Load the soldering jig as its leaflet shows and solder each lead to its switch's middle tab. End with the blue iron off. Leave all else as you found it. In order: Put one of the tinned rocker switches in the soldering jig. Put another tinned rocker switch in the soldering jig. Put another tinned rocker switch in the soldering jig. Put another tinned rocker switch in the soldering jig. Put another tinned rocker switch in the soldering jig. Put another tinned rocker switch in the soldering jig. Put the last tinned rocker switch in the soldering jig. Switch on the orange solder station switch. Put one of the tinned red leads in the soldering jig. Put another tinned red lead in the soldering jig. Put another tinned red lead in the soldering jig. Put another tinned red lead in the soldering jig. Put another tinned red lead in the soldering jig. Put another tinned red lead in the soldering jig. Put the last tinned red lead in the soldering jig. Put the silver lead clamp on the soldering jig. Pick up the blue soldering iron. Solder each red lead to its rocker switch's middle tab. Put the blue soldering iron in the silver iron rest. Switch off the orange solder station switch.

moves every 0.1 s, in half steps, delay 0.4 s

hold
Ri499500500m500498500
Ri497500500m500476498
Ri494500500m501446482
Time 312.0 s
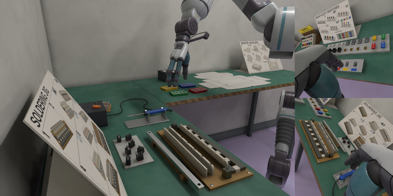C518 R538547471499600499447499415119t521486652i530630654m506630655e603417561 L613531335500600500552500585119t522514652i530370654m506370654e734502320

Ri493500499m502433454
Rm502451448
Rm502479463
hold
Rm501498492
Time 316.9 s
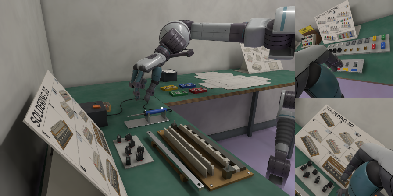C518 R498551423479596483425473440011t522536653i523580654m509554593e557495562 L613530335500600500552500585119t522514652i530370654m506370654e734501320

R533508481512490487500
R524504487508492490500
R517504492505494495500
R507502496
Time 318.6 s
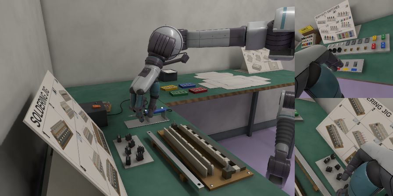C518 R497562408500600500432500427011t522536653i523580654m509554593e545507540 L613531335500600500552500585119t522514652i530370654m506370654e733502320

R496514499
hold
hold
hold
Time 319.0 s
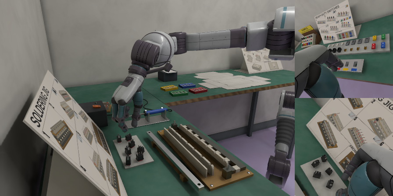C518 R485569403500600500432501426011t522536653i523580654m509554593e542511531 L613531335500600500552500585119t522514652i530370654m506370654e734502320

R504508489
R510516478
R511526475
R508532480
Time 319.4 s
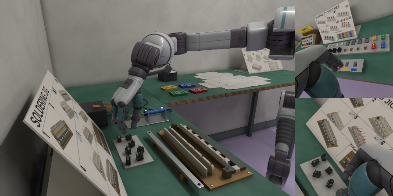C518 R485570404500600500432500427011t522536653i523580654m509554593e542512531 L613530335500600500552500585119t522514652i530370654m506370654e734502320

R505532487
R503526493
R500514500
hold
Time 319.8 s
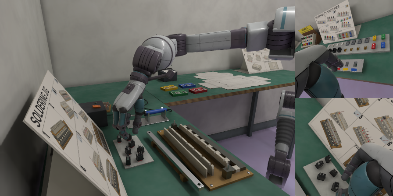C518 R486575399500600500432500427011t522536653i523580654m509554593e541514527 L613531335500600500552500585119t522514652i530370654m506370654e734502320

hold
hold
Rt500502500
Rt500505500i500497500
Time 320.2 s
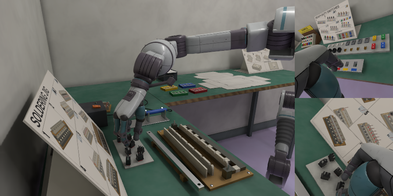C518 R486578398500600500432500427011t522536653i523580654m509554593e541515526 L613531335500600500552500585119t522514652i530370654m506370654e734502320

Rt500505500
Rt500505500i500497500
Rt499504500i500497500
Rt499504500i500497500
Rt500504500i501496500
Rt500503499i500498499m500500499
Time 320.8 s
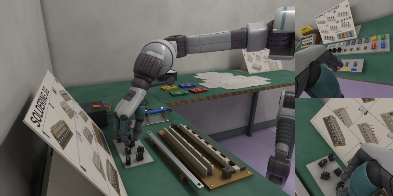C518 R486578398500600500432500427005t522540653i524578655m509554593e541515526 L613531335500600500552500585119t522514652i530370654m506370654e734502320

Rt501509497i501492498m500500497
Rt502515494i502486495m500499496
R500498500t502516494i503484494m500500496
R500484500t502516495i503483495m500500496
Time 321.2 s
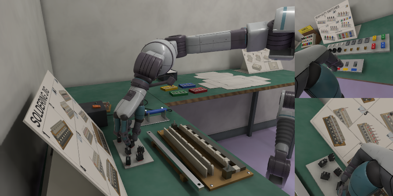C518 R487578398500600500432500427002t521543654i524576655m509554593e541515526 L613531335500600500552500585119t522514652i530370654m506370654e734502320

R502466500i503484495m500500496
R511450496500496500500m500500496
R527444490500490500500m500500496
R555454478498478500500
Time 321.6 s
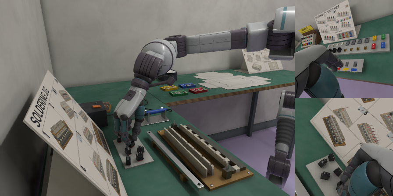C518 R487578398500600500432500427000t521545652i524574654m509554589e541515526 L613531335500600500552500585119t522514652i530370654m506370654e734502320

R579474467498468500500m500500496e500494502
R594490462500462498500e499498496
R598498459500460498500e497502488
R599502458498458498500t503516495m500501498e497506484
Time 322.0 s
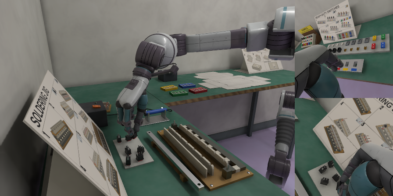C518 R490567397499600500436499423000t521545653i525574655m509554584e541513527 L613530335500600500552500585119t522514652i530370654m506370654e734502320

R599502458498458498500e495508478
R598502461498460498500e495510475
R600500460498460498500e494510471
R600500460498458498500e494512462
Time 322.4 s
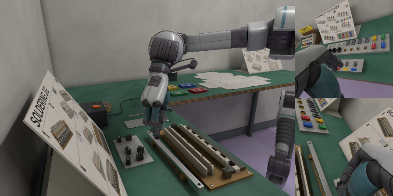C518 R510565388499600499460498408000t521545653i525574655m509554581e541513526 L613531335500600500552500585119t522514652i530370654m506370654e734501320

R598500459498458498500e494514460
R598502459500460498500e493518450
R594504462500462500500e494516452
R581512466498468498500
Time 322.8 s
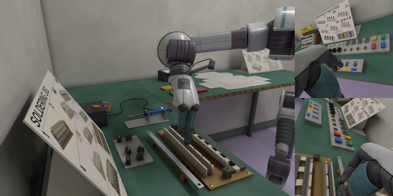C518 R531565379499600497489497401000t521545653i525574655m509555579e540515521 L613531335500600500552500585119t522514652i530370654m506370654e734502320

R560524475498474498500
R532532487500486498500
R511532496
R502520500
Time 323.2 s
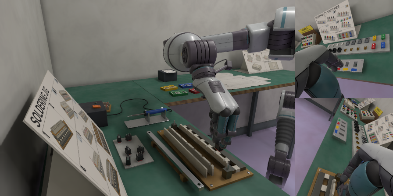C518 R552566371500600496518496402000t521545653i525574655m509555579e538518512 L613530335500600500552500585119t522514652i530370654m506370654e734502320

hold
R500500500
R500500500500498500500
hold
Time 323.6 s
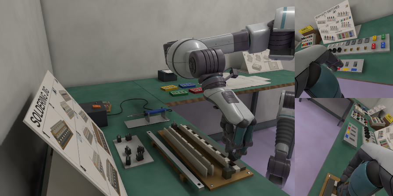C518 R558572368501600496527496404000t521545653i525574655m509555579e538521507 L613531335500600500552500585119t522514652i530370654m506370654e733502320

R498500500500500500500t504516495m500501499
R498502502498502500500
R497508507491504498500
R497514513482504494500
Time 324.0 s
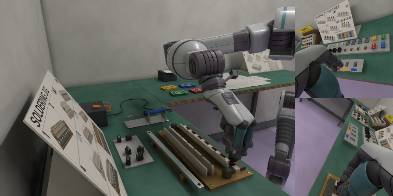C518 R558572368501600496527496404000t521545653i525574655m509555579e538522507 L613531335500600500552500585119t522514652i530370654m506370654e734502320

R494512511481504488500
R495510507486502483500
R494508501493498475500
R493508497500498469500
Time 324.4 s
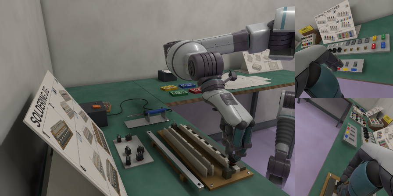C518 R558573369502600492525491404000t523545653i525574655m509556578e538522509 L613531335500600500552500585119t522514652i530370654m506370654e734502320

R489506496501498467500
R487504499500498469500
R490504500493500479500
R493504506490502490500
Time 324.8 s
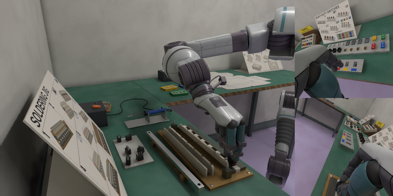C518 R557575370520597483522479405000t523545653i525574655m509556578e540524515 L613530335500600500552500585119t522514652i530370654m506370654e734502320

R500502508487502507500e503492524
R506502509490502521500e501482524
R511500504498502527500e498480511
R510500500504502528500e496480499
